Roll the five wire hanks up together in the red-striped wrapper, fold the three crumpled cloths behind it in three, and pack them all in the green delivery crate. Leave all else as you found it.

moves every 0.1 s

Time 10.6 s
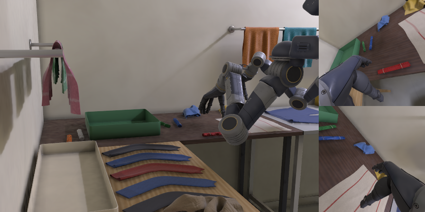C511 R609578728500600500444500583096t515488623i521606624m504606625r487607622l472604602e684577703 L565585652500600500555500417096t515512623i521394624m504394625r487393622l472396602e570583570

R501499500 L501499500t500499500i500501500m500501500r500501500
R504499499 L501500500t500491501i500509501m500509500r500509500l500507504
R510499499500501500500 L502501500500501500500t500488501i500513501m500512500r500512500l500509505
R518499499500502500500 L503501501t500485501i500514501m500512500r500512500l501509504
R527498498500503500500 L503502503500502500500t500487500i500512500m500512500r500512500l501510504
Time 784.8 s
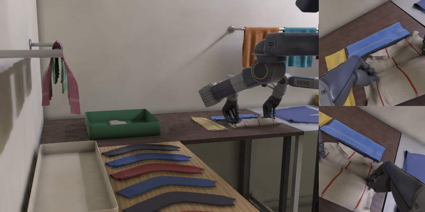C511 R652611735487592464476532592000t516541625i522550626m504548626r487547622l473549609e732559684 L606611723531592478531468410000t515459625i522448626m504453624r487453622l473451609e558562641

R501500496509499499500e507500497 L501500496507501506500t501488496
R501500496508499499500 L501500496506501505500t501487496i498509497
R501500496506500499500 L501500496504501503500t501485494i498510496m500501499
R501501495503500500500 L501500496503500502500t502484494i498512496
R502501495502500500500 L500500496t502482493i498513495m500502499e497499498
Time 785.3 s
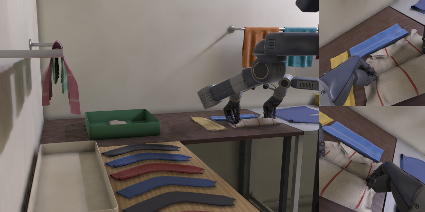C511 R653611734488597477475520595000t516541625i522550626m504548626r487547622l473549609e735560682 L607611721523597488532481407000t515458625i522447626m504453624r487453622l473451609e557563639

R502501495 L500500495501500501500t502481492i498514494
R502501495501500500500 L500500495502500501500
R502501495502500501500 L500500495
R502501495 L500500495501500500500
R502501495501500500500 L500500495501500500500
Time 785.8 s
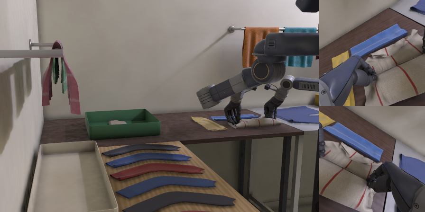C511 R653611732487597480475516595000t516541625i522550626m504548626r487547622l473549609e737562681 L607611720522597490532483407000t514458624i520447626m504454624r487453622l473451609e556563637

L500500497501500501500
hold
hold
hold
R501500500t501517493i498492496m500496497r500501500l499501500 L499499500t503484494i500513496m500500499r500499500l499499500
R501500502501500500500t500506497i498500499m500504499r500507500l498507501 L499499501t502495497i501504498m500493501r500493500l499495500
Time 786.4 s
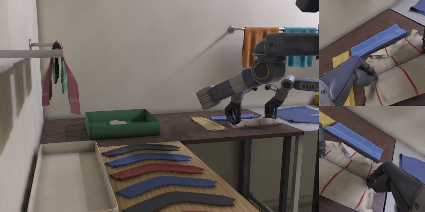C511 R653611731487597480475516595000t516541625i522551626m504548626r487547622l473549609e738562681 L607611719521597491532485407000t514458624i520447626m504454624r487453622l473451609e556564637

R500500503t499493499i499509499m500512500r499516502l499512500 L498499502501500500500t501508499i500493499m499486502r500484502l499488500
R500500503501500500500t499488500i500514501m501515501r500511500l500513500 L499499503t500511500i499493499m500489502r500489500l500486500
R500499503t499487501i500511500m500511500r501508499 L499499503501500500500t501512501i499487499m501487501r500492499
R499499502t500493501i500505500r501504499l501506500 L500499503t500507501i500492500r500496499l500494500
R499499501t500498500i500500499 Lt500504500i500496500m501493500
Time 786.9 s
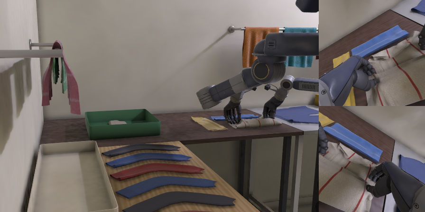C511 R653611733487597482475514596018t515530624i521564626m504563625r488561622l472564610e737562681 L606611721521598492532486406016t515469624i521438625m504439625r487438622l472436609e556563637

Ri500499500 Lt500501500m500498500l500499500
Rt500501500 Lm500501500
Lt500499500m499502500
Lt500495499i500501500m499500500r500504500l500504500
R500499499501500500500 Lt500491498i500504499m500501500
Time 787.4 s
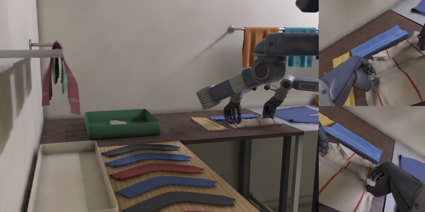C511 R653611734487597482475514596018t515530625i521563626m504564625r488564622l473566610e737562681 L606611721521597492532486406018t515469624i521437625m504436625r487437622l472435609e556563638

R500498502501500501500 L499498501501500500500t501489497i500505499m500501499
R501497504502500501500 L498497503503500500500t501493498r500502500l500502500
R501496505502500502500 L497496504503500500500t500499500i500501500m500501500
R501495504502500502500 L497495504503500499500t499503501i500499500
R501490505502501502500e503495501 L497489505503500499500t499504502m500500501r500501500
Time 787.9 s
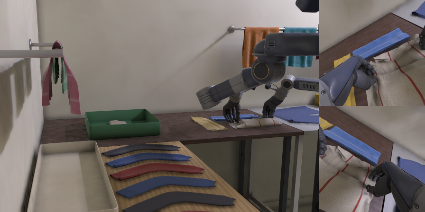C511 R653610736484598485474511596018t515530625i521563626m504564625r488564622l473566610e738562680 L605609723522598496532489406007t516461622i521441624m504437625r487441622l472439609e555564637

R501484505503501503500 L496484504504500499500l500501500
R502481505503500503500 L496482504504500499500t500507501i500496501r500495500l500495500
R502481505503500503500 L496482504504500499500e496493500
R501484506503500503500 L496484504504501499500e496492501
R501487507502500502500 L497487505503502499500
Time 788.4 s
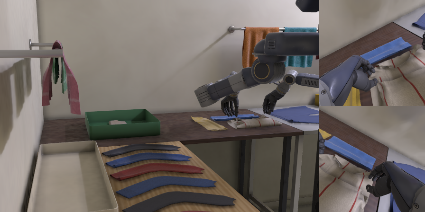C511 R653601740479597490474504597018t515530625i521563626m504564625r488564622l473566610e740559681 L603601726523597503531495405017t515469624i521437625m504437625r487437622l472435609e553561636

R501488507501500502500 L497488506503503499500
R500488507502500502500 L496488506503503499500
R500488506502500502500 L496488506502503499500
R500489505502500502500 L497488505502503500500
R500493503 L498493503502502500500
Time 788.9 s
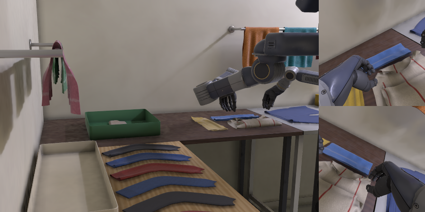C511 R653595743476597492474501597018t515530625i521563626m504564625r488564622l473566610e740558681 L601595730525597506526499404018t515469624i521437625m504437625r487436622l472434609e552559637

hold
hold
R500499499
R499500499501499500500t500497500i500503500m500502500r500503500l500503500 L500500498501499500500t500505500i500495500m500495500r500495500l500495500
R495504498502495499500 L499504497504498502500t500506500i500494500m500494500r500494500l500494500
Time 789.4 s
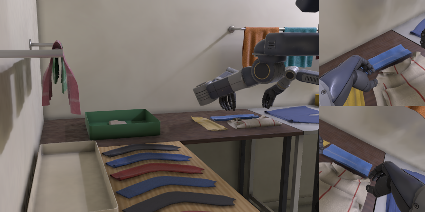C511 R653594744475597494473499596021t515529625i521565626m504565625r488565622l473568610e740558681 L601594731524597508526502404023t515472624i521434625m504434625r487434622l473431610e552559636

R490508497504491497500 L498508496507497504500
R488510497505489497500e494499504 L497511495509496504500
R487510497505488497500 L496511494509496504500
R487509497505488497500 L497511494509496504500
R488509497505489497500 L497511495509496504500e502515487
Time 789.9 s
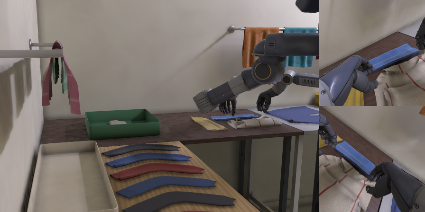C511 R647600743482598498453494588024t515528625i521566626m504566625r488566622l473569610e738558683 L599601729516596525532519407029t515475624i521431625m504431625r487430622l473428609e552567629

R488510497505489497500 L497511495510496505500e503515487
R488510497505488497500 L496511495510496505500e505518486
R488510497505488497500 L497511495509496504500
R488509497505489497500 L497510495508496504500
R493507498503493498500 L499508497506497503500
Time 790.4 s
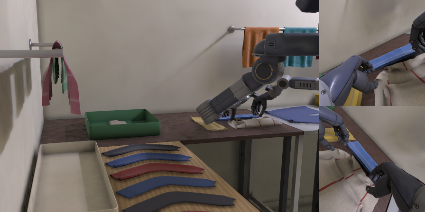C511 R641605742487599503436490576024t515528625i521566626m504566625r488566622l473569610e734559684 L597606727506591540536535414030t515475624i521431625m504431625r487430622l473428609e555576622

R498506499501497499500 L500506499504498502500
R500505499 L500505501503499501500
R500505499501499500500 L499504501502499501500
R500506499501498499500 L499504500502498501500
R500506498 L500504500502498501500
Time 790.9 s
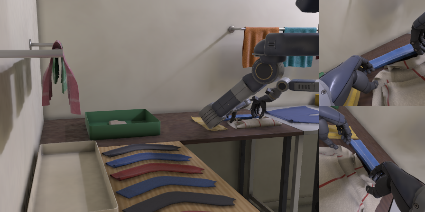C511 R640609743489599504433490573024t515528625i521566626m504566625r488566622l473569610e733560684 L596609728503589545538541417030t515475624i521431625m504431625r487430622l473428609e557580620

R500504498 L500503502
L500501504501499501500
R501501499 L499499505
R500501499 L500499505501499500500
R500501499 L500499505501499500500
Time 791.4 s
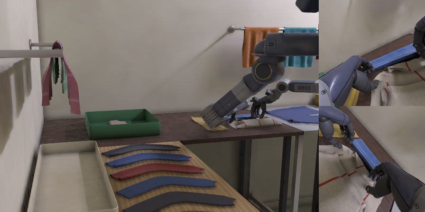C511 R640610742489599504433490573024t515528625i521566626m504566625r488566622l473569610e733561683 L596610731501588547539543419030t515475624i521431625m504431625r487430622l473428609e559581621

R500501499 L500500505501499500500
R500502499 L499499505501499501500
R500502499 L500500505501499501500
L500500505
R501501499 L500499504501499500500
